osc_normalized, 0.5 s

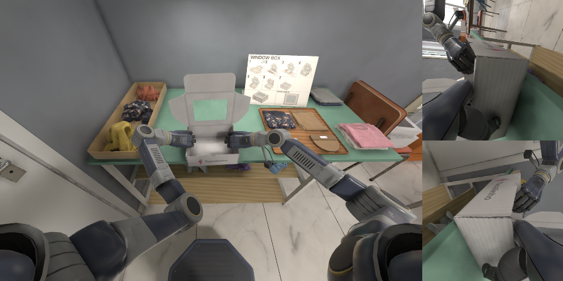R 572 -115 37, 65 9 -75, -11 99 2, 21, tips 15 28 124, 21 64 125, 4 65 125, -13 64 121, -28 66 110. L 575 112 40, 65 -12 -75, 15 99 -3, 1, tips 16 -39 123, 21 -56 124, 4 -54 126, -13 -53 122, -28 -54 109. Base. Head 0 49. Camera 111 -2 586, 66 0 -75, 0 -100 0

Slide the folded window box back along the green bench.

[0.003, 0.004, -0.010, -0.019, 0.001, -0.015, 0.85, 0.001, 0.036, 0.000, 0.000, -0.039, 0.001, 0.002, -0.038, 0.000, 0.000, -0.049, 0.001, -0.002, -0.061, 0.000, -0.002, -0.002, -0.012, 0.035, -0.004, 0.033, 1.00, -0.006, 0.019, 0.008, 0.000, -0.012, 0.006, 0.000, -0.006, 0.004, -0.005, -0.007, 0.004, 0.000, 0.000, 0.000, 0.000, 0.000, 0.000, 0.000, 0.000]
